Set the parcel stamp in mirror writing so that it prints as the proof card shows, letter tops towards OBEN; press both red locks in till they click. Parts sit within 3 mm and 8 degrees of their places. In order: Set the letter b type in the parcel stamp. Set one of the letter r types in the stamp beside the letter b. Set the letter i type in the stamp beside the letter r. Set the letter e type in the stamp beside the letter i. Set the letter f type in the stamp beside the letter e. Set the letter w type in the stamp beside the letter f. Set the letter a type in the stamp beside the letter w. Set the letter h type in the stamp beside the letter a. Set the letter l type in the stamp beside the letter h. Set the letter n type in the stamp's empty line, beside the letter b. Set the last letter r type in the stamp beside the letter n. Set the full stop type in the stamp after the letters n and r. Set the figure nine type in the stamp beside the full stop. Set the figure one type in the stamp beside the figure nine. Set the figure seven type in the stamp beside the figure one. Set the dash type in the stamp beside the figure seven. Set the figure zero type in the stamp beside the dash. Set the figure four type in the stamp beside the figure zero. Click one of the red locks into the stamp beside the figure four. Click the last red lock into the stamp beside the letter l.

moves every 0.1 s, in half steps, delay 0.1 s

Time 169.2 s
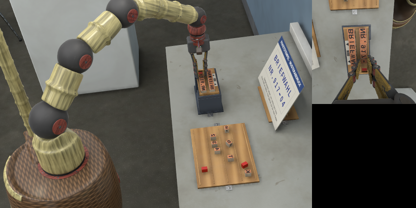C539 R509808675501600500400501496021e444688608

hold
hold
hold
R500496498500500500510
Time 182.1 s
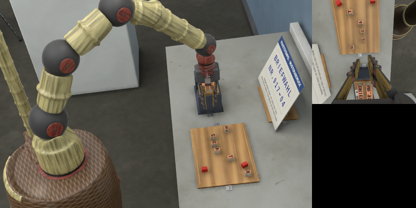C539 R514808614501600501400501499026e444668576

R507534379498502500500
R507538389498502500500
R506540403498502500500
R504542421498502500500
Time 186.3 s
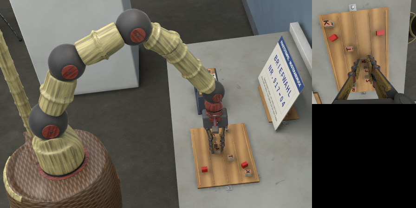C539 R517831582501600500400501503021e456677564

R498490498
R498478498
R497460504
R498446512
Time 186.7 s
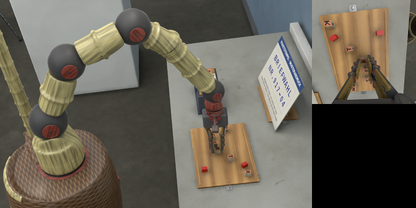C539 R517829582501600500400501503021e455675564

R495436532
R495434556
R493436582
R492440600502498502500
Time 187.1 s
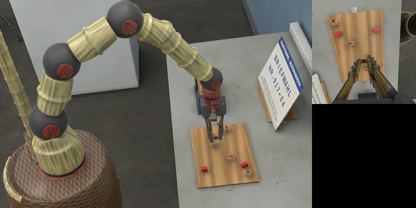C539 R516817590501600500400502503021e448669568

R492444609
R491448613502498500500
R491454614
R491458614502498500500
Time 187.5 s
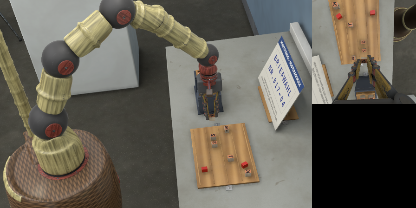C539 R514806613501600500400501502021e444667577

R491462614
R492464617502498500500
R490468618502498500500
R490472618502496500500
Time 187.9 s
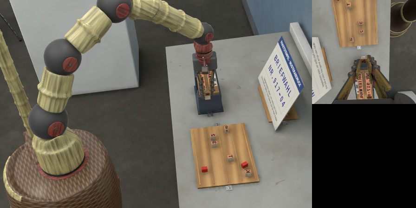C539 R512799637501600500400501500021e442670588

R490476618
R490482618
R491488614502498498500
R490496606
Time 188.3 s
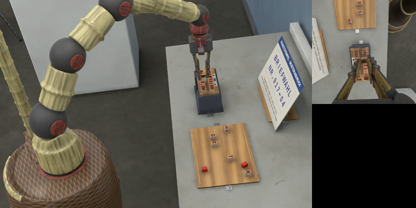C539 R510795662500600499400500499021e441677601

R492506590502498498500
R493514572
R496520550502498500500
R498522530
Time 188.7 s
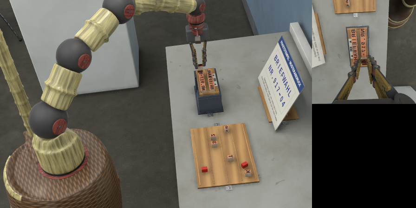C539 R509797680501600500400501498021e442687610

R497520514
R497514504
R498506500
hold
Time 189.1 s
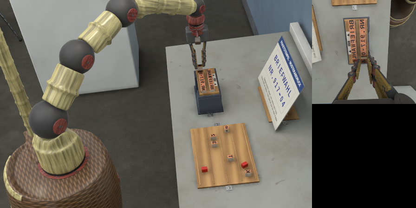C539 R509802683501600500400501497021e443690612

hold
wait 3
R499494494
hold
hold
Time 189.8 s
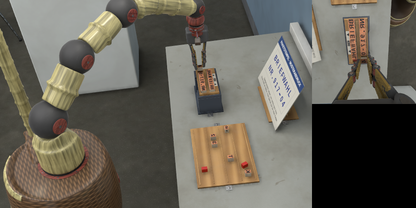C539 R509802683501600500400501497021e443689612

hold
hold
R499508496
R497520495500498498500
R497528493
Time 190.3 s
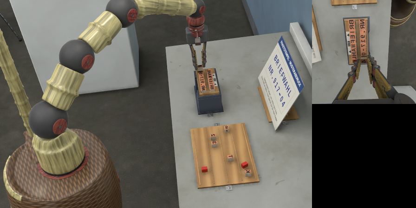C539 R509803683501600500400501497021e443690612

R497524495
R499518494
R499510494
hold
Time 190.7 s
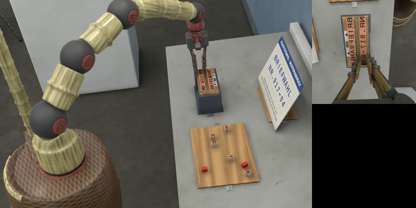C539 R509808683501600500400501496021e443692612

hold
hold
R501498496500500500510
R501498496500500500505
hold
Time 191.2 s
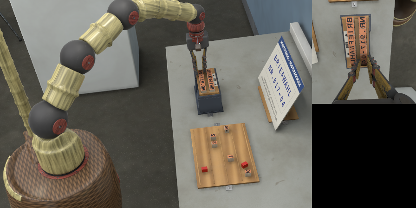C539 R509809682501600500400501496021e444693612

hold
R498494498
R496480497
R500468492
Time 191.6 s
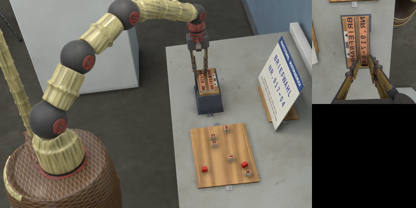C539 R509809682501600500400501496031e443692612

R506464473500498500500
R511468445500496500500
R519474418500492500500
R523480401500490500500
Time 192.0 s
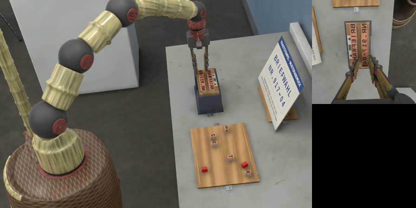C539 R511803676502600500400502494026e443685606

R525490387500488502500
R529496379500488502500
R530502373500488500500
R530504373500490500500
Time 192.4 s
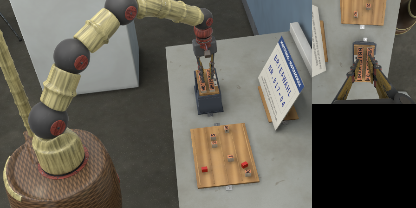C539 R517802653501600501401501486026e446677594

R528506373498490500500
R530506375498488500500
R530512375498488500500
R530512375498488500500
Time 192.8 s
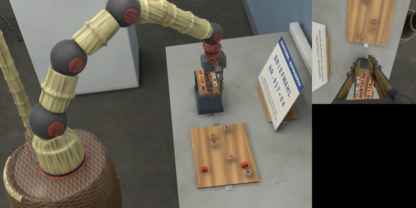C539 R523804628501600501402501478026e449673581

R528516375498488500500
R530518375498490500500
R530522375500490500500
R529524377500488500500
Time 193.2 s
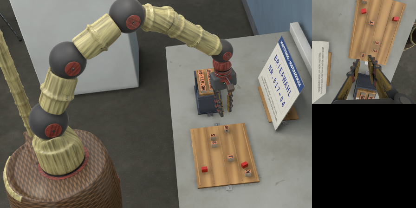C539 R529808603501600501404501471026e454673569

R529526377498488500500
R527528381498490500500
R525532391498490500500
R522534402498488498500
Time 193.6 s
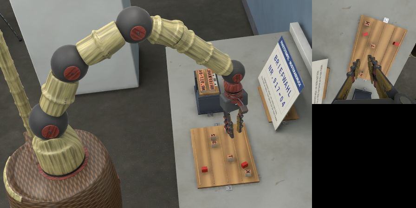C539 R536814578500600501407501463026e459676558

R520534421498488498500
R514532440498488498500
R508530461498490500500
R503526474498494500500
